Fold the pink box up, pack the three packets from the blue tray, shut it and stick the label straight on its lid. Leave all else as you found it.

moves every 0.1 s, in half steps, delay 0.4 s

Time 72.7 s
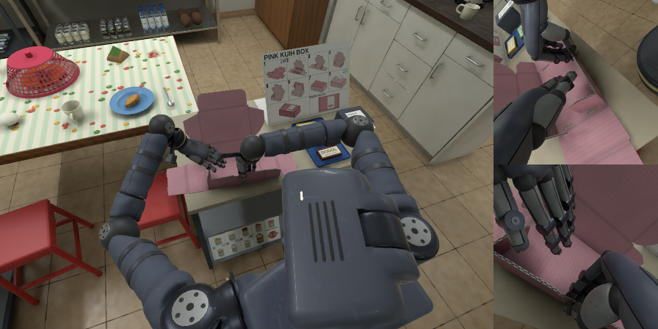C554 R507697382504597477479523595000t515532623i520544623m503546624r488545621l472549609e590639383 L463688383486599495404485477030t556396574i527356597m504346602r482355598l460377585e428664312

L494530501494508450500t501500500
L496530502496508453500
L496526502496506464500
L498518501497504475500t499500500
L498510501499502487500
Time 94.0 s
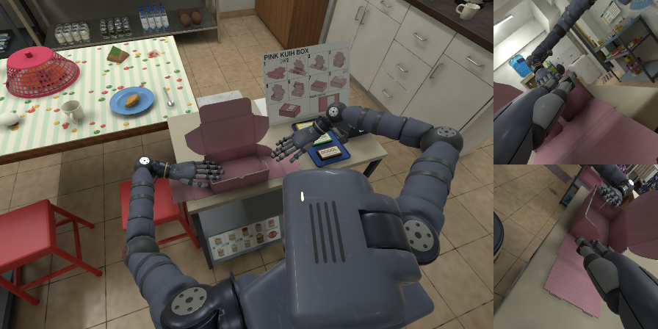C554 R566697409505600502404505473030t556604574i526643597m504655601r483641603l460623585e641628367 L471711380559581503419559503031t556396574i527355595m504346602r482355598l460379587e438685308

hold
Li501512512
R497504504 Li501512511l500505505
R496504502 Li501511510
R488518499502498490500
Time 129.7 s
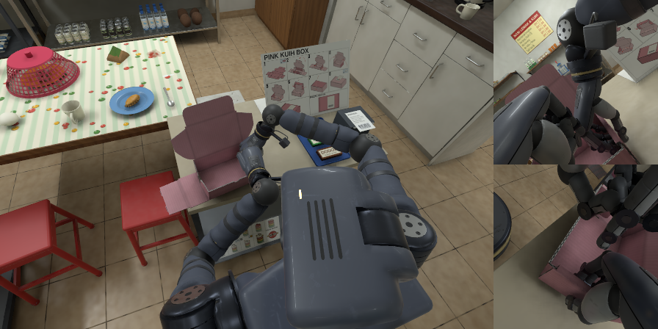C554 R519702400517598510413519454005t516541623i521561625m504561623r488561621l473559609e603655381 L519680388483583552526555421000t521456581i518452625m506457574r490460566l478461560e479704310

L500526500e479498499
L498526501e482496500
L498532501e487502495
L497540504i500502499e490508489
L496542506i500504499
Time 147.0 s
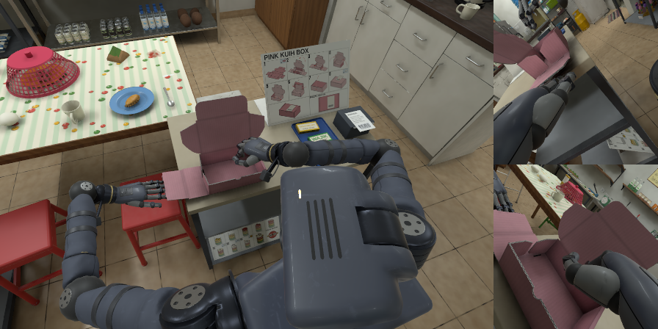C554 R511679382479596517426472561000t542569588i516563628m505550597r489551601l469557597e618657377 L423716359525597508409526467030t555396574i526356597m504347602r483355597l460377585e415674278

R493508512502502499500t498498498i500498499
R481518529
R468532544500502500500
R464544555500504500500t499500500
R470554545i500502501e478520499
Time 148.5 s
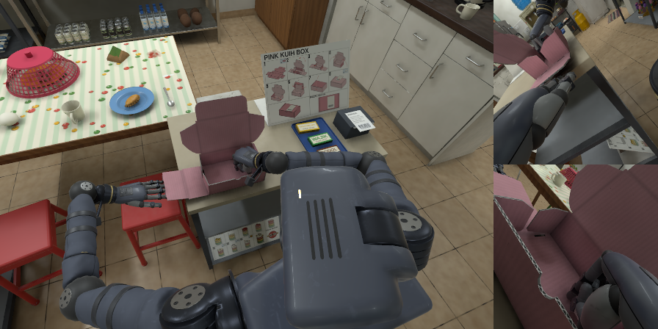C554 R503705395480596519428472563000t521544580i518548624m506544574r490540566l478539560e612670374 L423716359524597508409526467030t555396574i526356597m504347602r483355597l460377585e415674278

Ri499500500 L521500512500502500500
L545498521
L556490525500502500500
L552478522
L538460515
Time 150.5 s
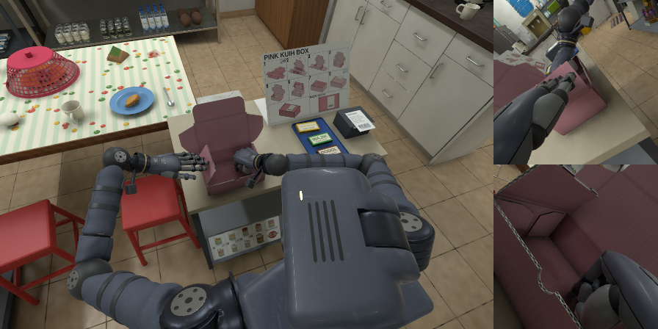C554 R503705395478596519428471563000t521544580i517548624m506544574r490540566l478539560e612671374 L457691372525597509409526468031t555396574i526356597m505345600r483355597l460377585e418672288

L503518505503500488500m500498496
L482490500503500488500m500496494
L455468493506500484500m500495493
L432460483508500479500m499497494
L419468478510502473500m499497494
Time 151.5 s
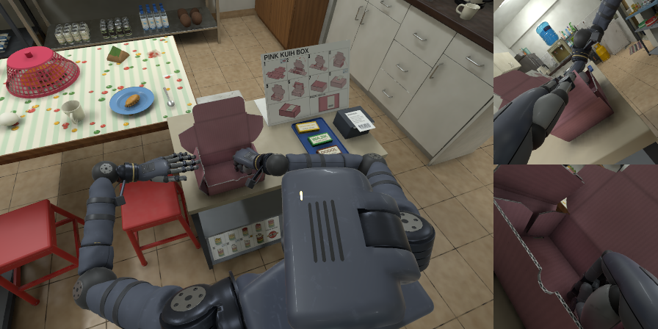C554 R503705395478596519428471563000t521544580i517548625m506544574r490540566l478539560e612671374 L448690369554582518422557474030t555396574i526356597m504347603r483355597l460377585e419678284

L487502501m500500499
hold
Lm500495494
L501504502500500500500
hold
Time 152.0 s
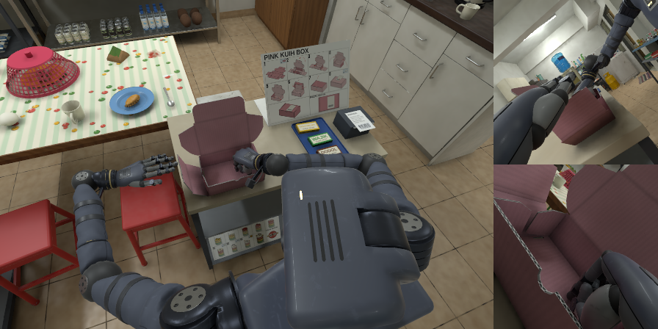C554 R503705395478596519428471563000t521544580i517548624m506544574r490540566l478539560e612671374 L439689367568571517431571483027t555396574i526356597m504352608r483355597l460377585e421678288

L498502501t501500500i500499498
Lt511507505i500503504m500498498r500500501
Ri499503500 Lt523532520i498514514m500510508r501505506l501501501
Lt514562539i496524520m500525516r502513512l504505507
Ri499504501 Lt481585545i495532521m500538517r504527519l508512513
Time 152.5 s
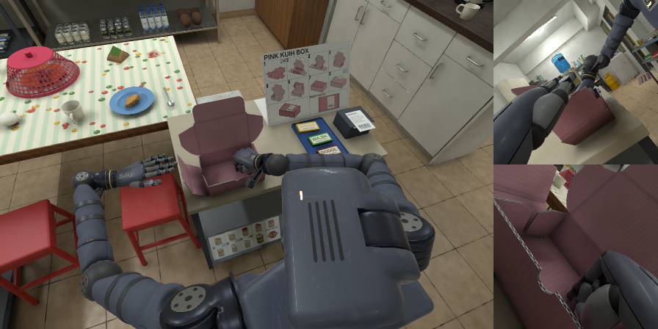C554 R503705395478596519428471563000t521544580i517548624m506544574r490540566l478539560e612671374 L439690367568571517431570483028t555396574i526356597m504350606r483355597l460377585e421678288

Ri499505501 Lt442587531m500533511r504525516l509514513
Ri499506501 Li498514507r502518510l507510508
Ri499507501 Lt469530499r501514506l503504503
Lt488511497m500502500l502504503
Ri498508502 Lt494504499
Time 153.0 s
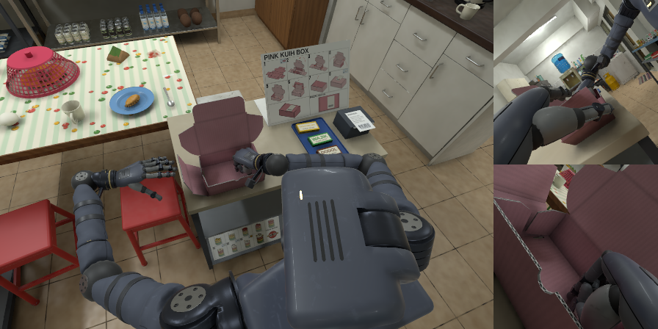C554 R503705395478596519428471563000t521544580i517547624m506544574r490540566l478539560e612671374 L439690367568571517431570483079t552481624i521389622m504386624r486379616l468388597e421678288

hold
Ri498509502
Lt499498501i500504501m500502500r500502500l500501501
Ri498509502 L504506505499500503500t500490501i500514501m500510500r500510500l501507504
Ri498510502 L514510507498500505500t500487501i500515501m500512500r500512500l501509505
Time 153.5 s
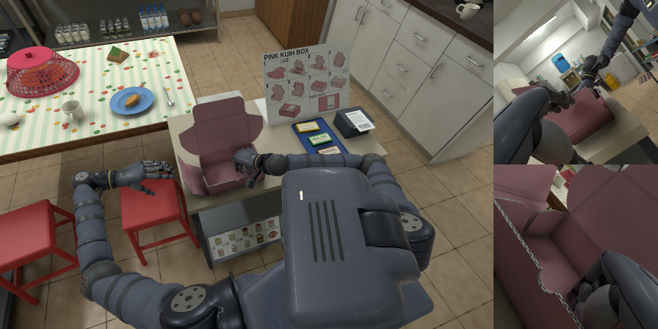C554 R503705395478596519428471563000t521544580i517548624m506544574r490540566l478539560e612671374 L439689367568571517431570483096t515512623i521394624m504394625r487393622l472395602e421678288

L519514507496500506500t500487501i500512500m500511500r500511499l501508504
Ri498510502 L518516509498500505500i500512500m500512500r500511500l500509504
Ri498511502 L523516511i500505500m500512500r500511500l500509503e501504497
L528516513t500498498i500505500m500511500r500511500l500511502
Ri498511502 L534510515t500493499i500503500m500505500r500505500l500505500
Ri498511502 L542506518501500497500t500501500i500502500m499500500r500503500l500503500
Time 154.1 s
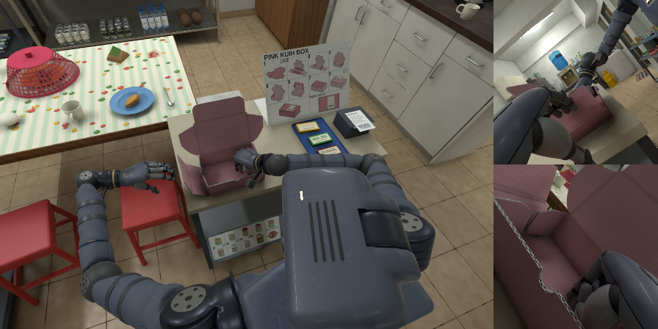C554 R503705394478596519428471563000t521544580i517549625m506544574r490540566l478539560e612671374 L442691367565574516428567482074t515498627i521411625m504406625r487406622l473404607e421679288

Ri498512502 L547502520501500493500t500492500i500507500m500503499l500501500
L548500522500500491500t501482499i500512499m500507499
L550498523500498491500t502470496i500516498m500510499
L553498524503498492500t500501500i500496500m500498501
Ri498512502 L552498522504500489500
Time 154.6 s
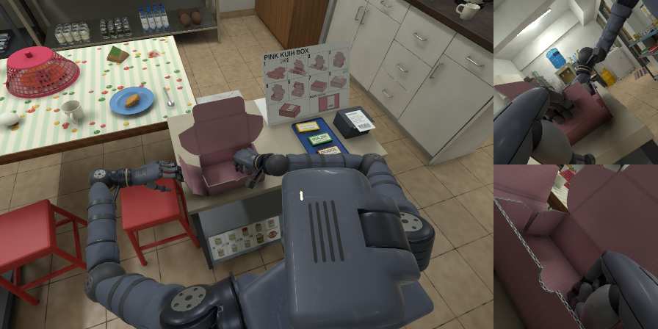C554 R503705394478596519428471563000t521544580i517549625m506544574r490540566l478539560e612671374 L452694371566574517429568482061t515494625i521418625m504417625r487418622l473416609e424682289

Ri498512502 L548498522503500488500e519516511
Ri498513502 L542500520501500488500t499506500e516512510
L539500517502500490500m500497500
L534502515501500493500m500497500
L524502513m500498500
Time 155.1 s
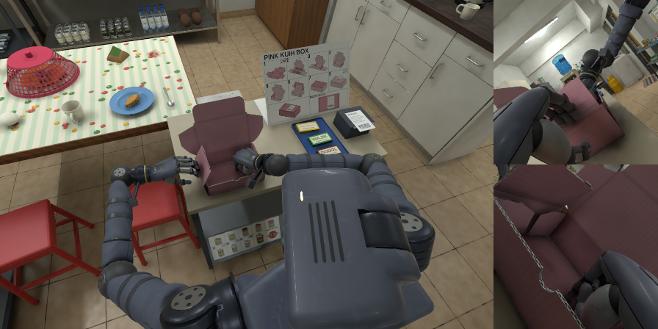C554 R503705394479596519428471563000t521544580i517549625m506544574r490540566l478539560e612671374 L465692376571568518434573483044t516481624i521423625m504422625r487419622l473417609e428686291

L513504509
L504504505
Ri498513502
hold
Li500502500m500499501r500502500l500501500
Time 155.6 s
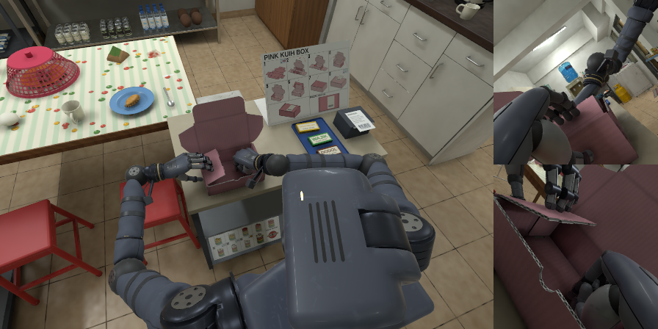C554 R503705394478596519428471563000t521544580i517550625m506544574r490540566l478539560e612671374 L475691379576562520440579484054t515488624i521420625m504418625r487419622l473417609e432690293

L503506505496500511500i500505500r500505500l500504500
L507510506494500525500l500504500
L510512506491500533500t501492500i500503500m500503500r500504500l500504500
Ri498513502 L510512506490502536500t501491499m500503499
L510512506490500536500t500491499m500503499r500502500l500502500
L509514505490500536500i500503500m500503500r500502500l500503500
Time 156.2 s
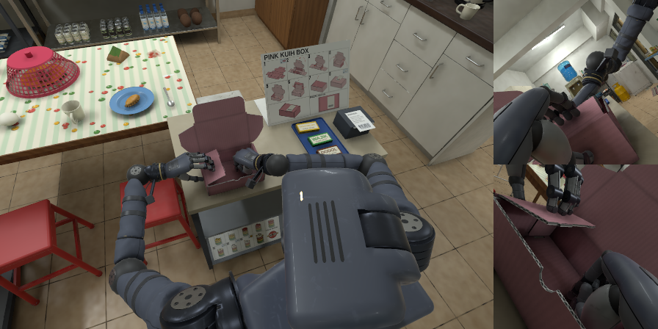C554 R503705394479596519428471563000t521544580i517550625m506544574r490540566l478539560e612671374 L476692380572567519436575483054t515488624i521421625m504417626r487422622l473419609e431688294

L507514506490500536500t500494500m500502500r500502500
Ri498513502 L507514506490500536500e487466519
L504516505490500536500
Ri498513502 L503520505491500533500t500494500i500504500m500502500r500502500l500502500
L503522505492500530500m500503500r500503500l500503500
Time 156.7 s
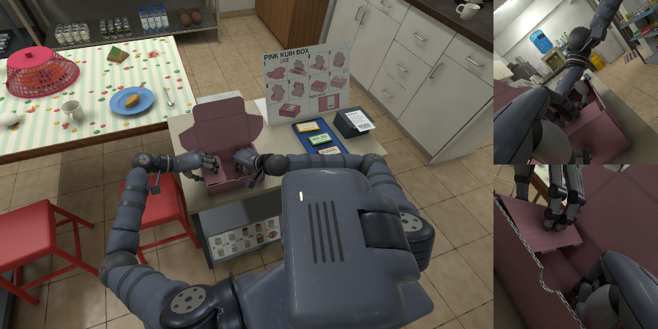C554 R503705394479596519428471563000t521544580i517550625m506544574r490540566l478539560e612671374 L477694380549586513417551479046t515483624i520424625m504420625r488425622l472423609e427682296

L502522504492500530500i500505500r500503500
L499522503491500528500t500494499m500503500r500503500l500503500
L496520502492500526500t500494499i500505499m500503500r500503500
L492514502497500512500t500493499i500505499m500503500l500503500
L490508502501500497500t500493499i500506499m500503500r500502500
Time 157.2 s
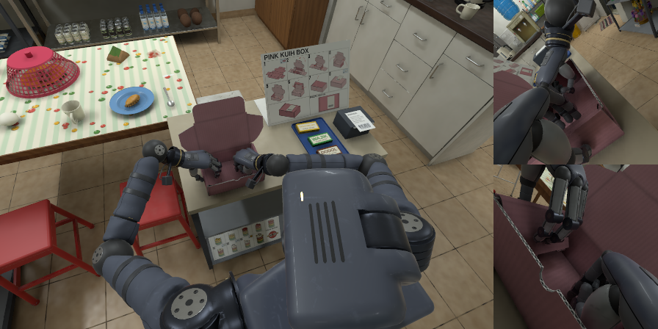C554 R503705394478596519428471563000t521544580i517550625m506544574r490540566l478539560e612671374 L477698380520598505405520476040t515480624i520427625m504423625r488428622l472426609e425674302

L490504502501500488500t500493499r500502500l500502500
L489502501502500486500t500492498i500507499m500503499r500502500l500502500
L489502501504500485500t500492498i500508498m500503499r500502500l500502500
L490502502505500487500t501492498i500509498m500503499r500502500l500502500
Ri498512502 L495502503502500490500t501492499i500509498m500503500r500502500l500502500
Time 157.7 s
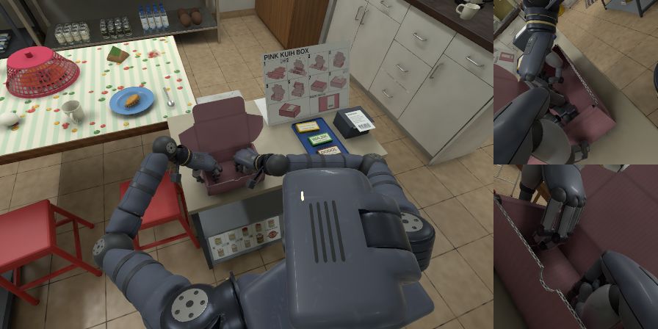C554 R503705394478596519428471563000t521544580i517550625m506544574r490540566l478539560e612671374 L476701380504600501403504475030t515474624i521431625m504428625r488432622l472430609e425671304

L496500502t501492498i500510498
Ri498511502 Lt501490498i500511498m500503500r500502500l500502500
Lt501488497i500512497m500503500r500503500l500502500
Lt501487496i500513496m500504499l500502500
Lt501484495i499514496m500504499r500503500l501502500
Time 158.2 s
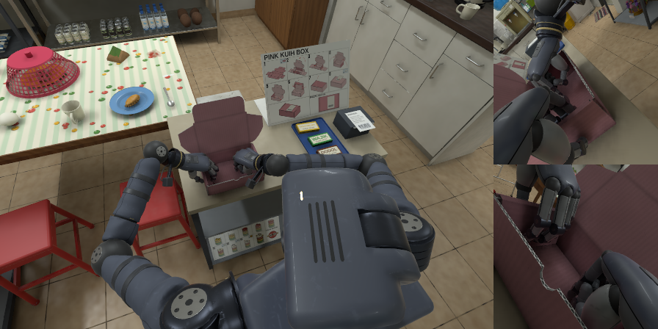C554 R503705394478596519428471563000t521544580i517551625m506544574r490540566l478539560e612671374 L474701379516599504405517475022t515469623i521433625m504432624r488435622l472433609e425674301

Lt502483495i499515496m500504499r500504499l501502500
Ri498510502 Lt502482494i499515495m500504499r500505498
Lt502480494i500516495m500505499l500501500
Lt502478492i500517494l500501500
hold
Ri498509502 Lt503476491i499518494m500506498l500501500
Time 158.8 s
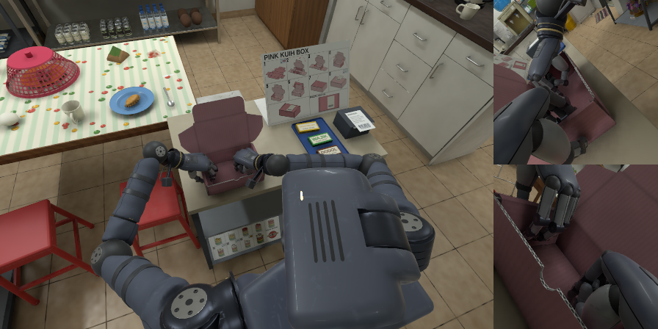C554 R503705394478596519428471563000t521544580i517551625m506544574r490540566l478539560e612671374 L474701379516599504405517475018t515468623i521435625m504435624r487437622l473437609e425674301

hold
Ri499509501 L497504504500500496500t503474490i499519493
Ri499508501 L496504502501502493500
Ri499507501 L496504502502502490500t503472489i499520493m500506498r501504499
Ri499508501 L496506502502500490500t503472488i498521492m500507497
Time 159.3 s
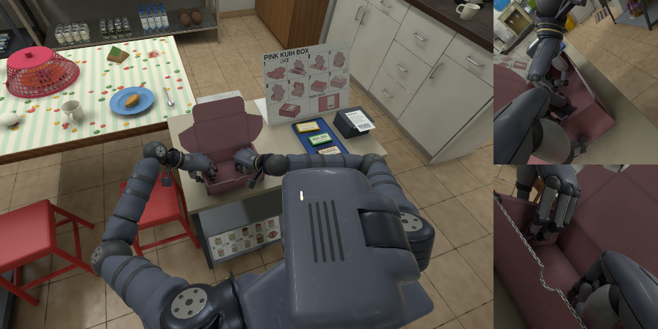C554 R503705394478596519428471563000t521544580i517551625m506544574r490540566l478539560e612671374 L474701379516599504405517475017t515468623i521436625m504436625r487438622l473438609e425674301

L498506501502500490500
L499504503500500491500t503472487i498520492r500504499
L502504504501500493500
Lt505470487i500520492m501506498r500503499l500502500
Lt505470486r500503499
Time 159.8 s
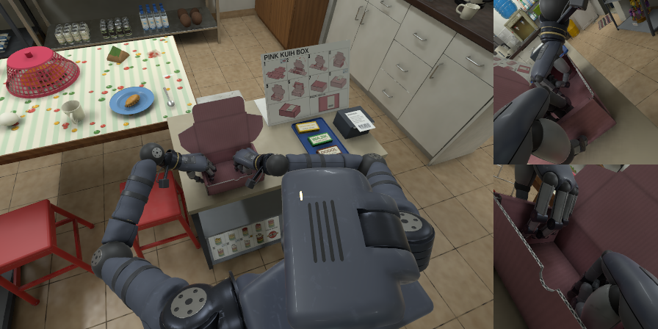C554 R503705394478596519428471563000t521544580i517550625m506544574r490540566l478539560e612671374 L474701379523597506406524476012t515466623i521438625m504438624r488440621l473438609e425676299

Lt505470486i500517493m500505499l500503500
Li499518492
Lr500502500
hold
Lr501503499
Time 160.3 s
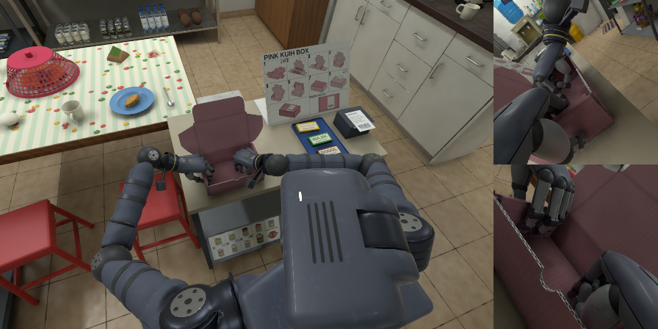C554 R503705395479596519428471563000t521544580i517550625m506544574r490540566l478539560e612671374 L473701379526596507407527476004t514462622i521443624m505443622r488443620l472440609e425677298

L505502506500500500500
L506502508498500505500
L506504508496498511500
L508506507495498518500t505472487i504517493m501503499r500502499
L510508506492498526500
L511510508490498531500
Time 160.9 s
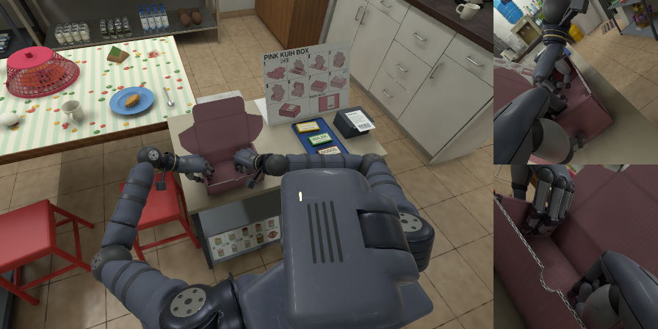C554 R503705395479596519428471563000t521544580i517550625m506544574r490540566l478539560e612671374 L473701379526596507407527476004t513462622i516444623m504443623r488444620l472442609e425677298

L513512505491498533500i497515494m500502499e505474529
L512514503490498531500e505472529
L510516502491500528500e509480529
R501500502i499508501e498490505 L509518505493500523500
R500472500e499476512 L507518506495500518500
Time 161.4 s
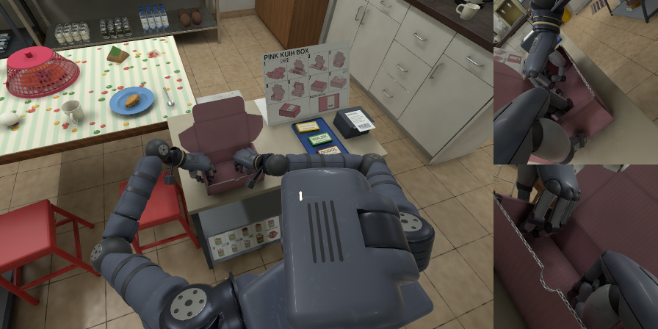C554 R503705395479596519428471563000t521544580i517550625m506544574r490540566l478539560e612671374 L473701380503600501404503473004t516463623i524445624m505444623r488445620l472442609e425670304

R496442500500500500500i499507501e493468514 L504516503496500511500
R494424492503502501500i500497499e490466516 Lt504469485i500513494m500502499
R482428475509512505500i501495499
R465438454516524510500i501495499
R456450439520534515500
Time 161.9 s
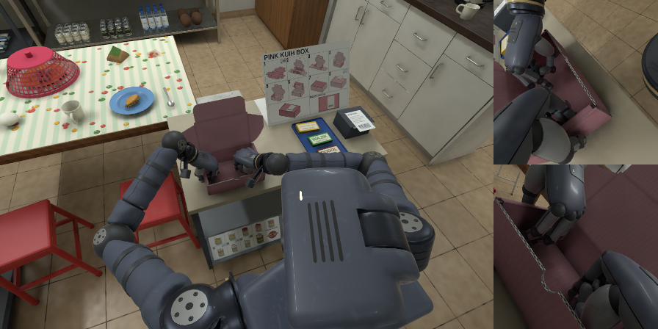C554 R503701394479596519428472563000t521544580i516554626m506544574r490540566l478539560e612667376 L474702380482598495406482472004t515464623i519445624m504444622r488445620l472442609e427666310

R451460433524538518500
R442470432524538518500e363522485
R432482435520532515500e357514474
R435498451513522509500e387510471
R444512471e426508475
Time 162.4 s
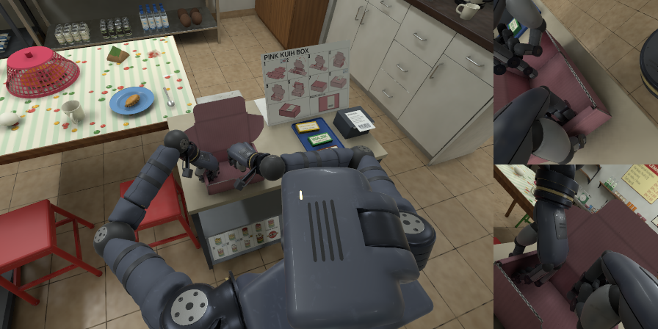C554 R497685385477592532441460570000t521544580i517548624m506544574r490540566l478539560e599667378 L474702380482598495406481472004t515463623i519445623m504444622r488445620l472442609e427666310

R464512488e463504487 L501516502
R486506498
hold
hold
hold
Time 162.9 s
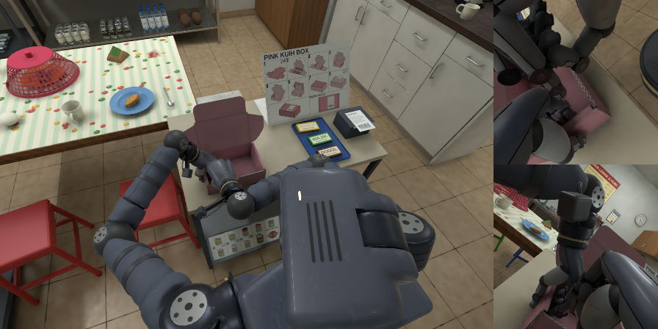C554 R481681371477583551464444575000t521544580i518547624m506544574r490540566l478539560e568671372 L474702380482598495406481472004t515463623i519444623m504444622r488445620l472442609e427666310

hold
R500504504
hold
R500504504
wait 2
R496520506
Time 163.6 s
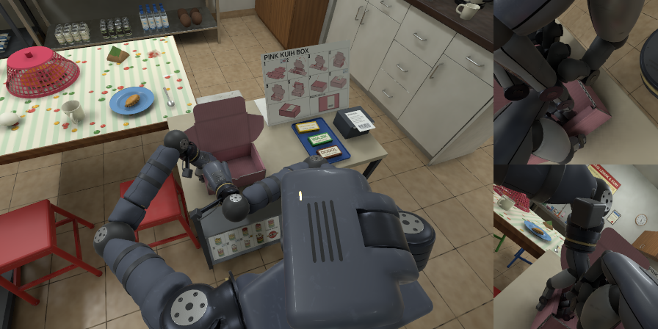C554 R479682371477583551464444575000t521544580i518547624m506544574r490540566l478539560e566671371 L474702380482598495406481472004t515463623i519444623m504444622r488445620l472442609e427666310

R494538507500502500500 Lt504474488i501511496m500501500
R496538506 Lt504477490i501509497r500500501
R497530504 Lt504479491i501508497m500500501
R500530504 Lt503481493
R500528504 Lt502482493i500507498r500501500
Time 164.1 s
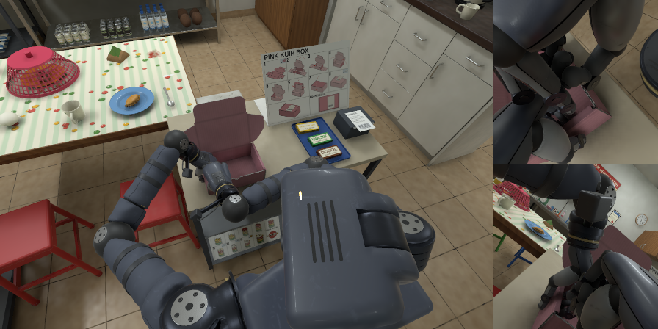C554 R479686372477583551464444575000t521544580i518547624m506544574r490540566l478539560e567673370 L474702380482598495406481472004t515463623i519444623m504444622r488445620l472442609e427666310

R499528507 Lt502483494r500502499
R499526507496500497500 Lt502484494i500507498
Re505500502 Lm500500499
hold
R498524510i500497499
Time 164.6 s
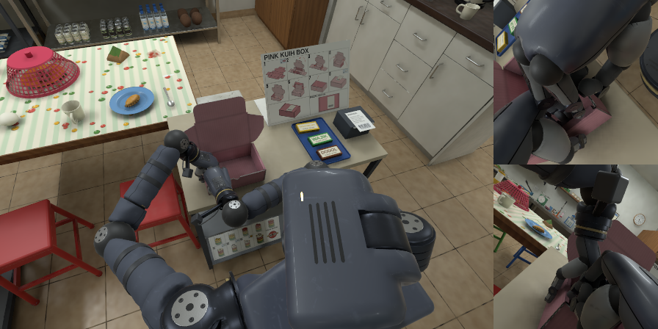C554 R479689371476582552465442574000t521544580i517549625m506544574r490540566l478539560e568676369 L474702380481598495406481472005t515463623i520444624m504443623r488444621l472442609e427666310

Ri500496499m500499500 Lt502485495i500506498
hold
R498514510i501496499
R498492510i501495498m500500501 Lm500500501
R503470512i501495498
R513452514m500501501
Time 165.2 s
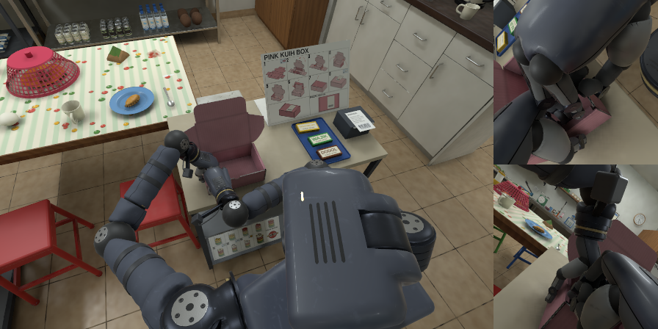C554 R479689371475582552466442574000t521544580i517550625m506543574r490540566l478539560e568675370 L474702380481598495406481472006t515464623i521444624m504442623r488445621l472442609e427666310

R534456521497502499500i500501500e525476521
R561474535495502498500e558482526
R579492547495502498500e584492523
R586498550495502498500m500500499e597496518
R587500549495502498500e601494512
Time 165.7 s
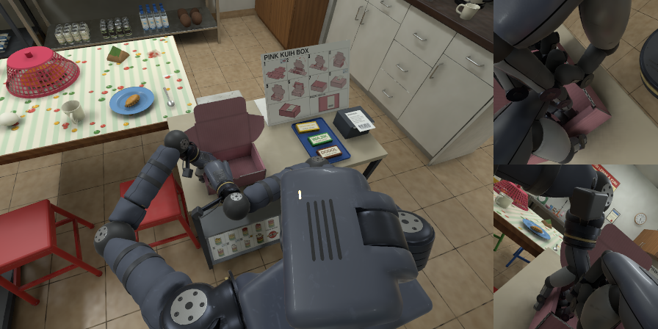C554 R481682373477583551465444575000t521544580i518544623m506543575r490540566l478539560e568672371 L474702380482598495406481472006t515464623i521444624m504442624r488445620l472442609e427666310

R587500549495502498500e605488508
R586500550494502496500
R586500550494502496500
R576506544496502497500
R557516533497502499500e573490486
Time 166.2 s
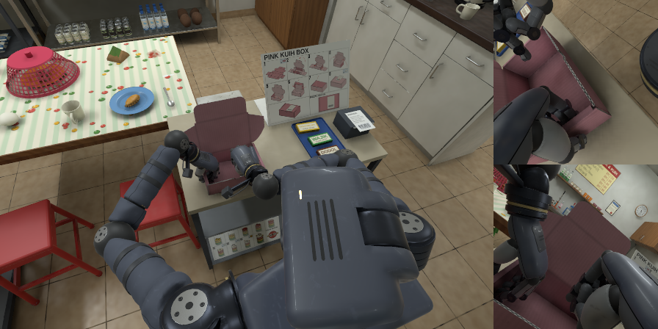C554 R505680387480586547465449579000t521543580i518544623m506543574r490540566l478539560e596669377 L474702380482598495406481472006t515464623i521444624m504442624r488445620l472442609e427666310

R534528521497502499500
R514536511
R504538505
R501532502
R498526501
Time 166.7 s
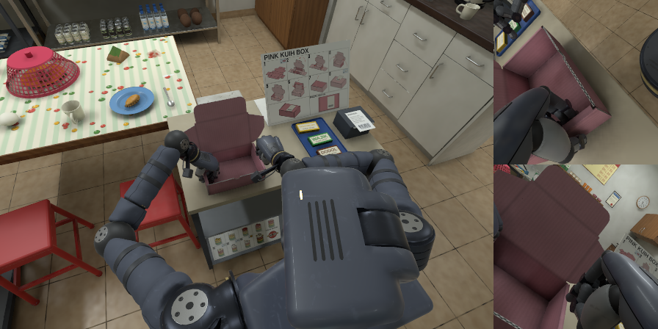C554 R523683397482588544466453581000t521543580i518544623m506543574r490540566l478539560e618666374 L474702380481598495406481472006t515464623i521444624m504442624r488445620l472442609e427666310

R498528501i499502501
R501532502i499503501
R502532504i499503501
Ri499503501
Ri499503501
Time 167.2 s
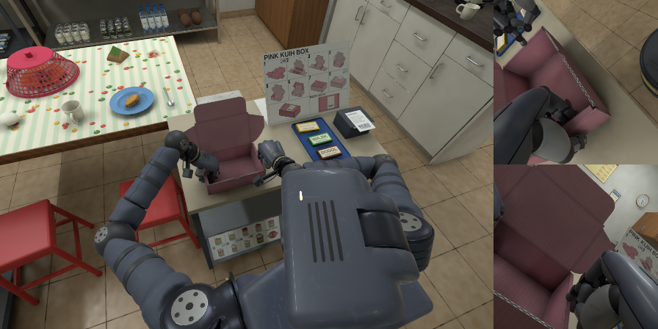C554 R524688397481587545466451581000t521543580i518545624m506543574r490540566l478539560e620670372 L474702380481598495406481472006t515464623i521443624m504442624r488445620l472442609e427666310

R501528506
Ri500499500
R500522509 Lt503487496
R499498507 Lt502489496i499506498m500499500
R502472508e496476511
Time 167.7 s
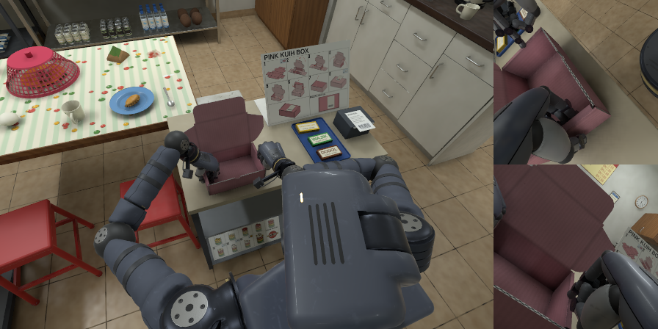C554 R524689396481587545466451580000t521544580i517551625m506543574r490540566l478539560e620670372 L474702380481598495406481472006t515463623i521443624m504442624r488445620l472442609e427666310

R506450508496500497500i500497499e498464514 Lt501490497i499505498
R520440510495502498500i500498499e514462511 L498506501t500491497m500499500
R551456524489504496500e545462497 L498500501501500497500t500492497
R580472538484506494500e575458480 L496496506503502492500t500491497i500506499m500501500l500501500
R593482542480506494500i500499500e585458469 L492496515506502484500
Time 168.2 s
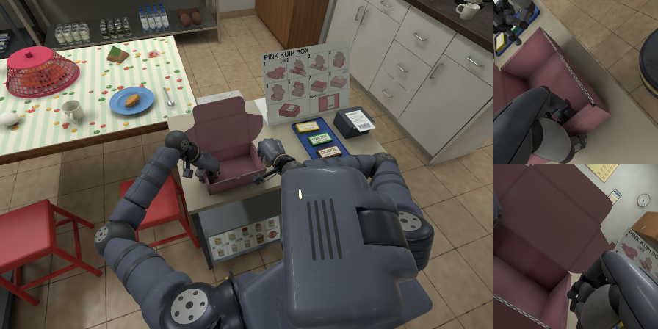C554 R524685398482588544466453581000t521544580i517550625m506543574r490540566l478539560e620668373 L474703380482598495406481473006t517463623i520443624m504441624r488445620l472442609e427666310

R596482543480508494500i500498500e580460464 L486498522506502475500
R596484543480508494500i500499500e574460461 L483502526508504470500
R590486541481506493500i500501500 L483504530510504469500
R573490534485506496500 L485506529508502470500t500492498l500501500
R553492524489504496500 L487504524505502473500
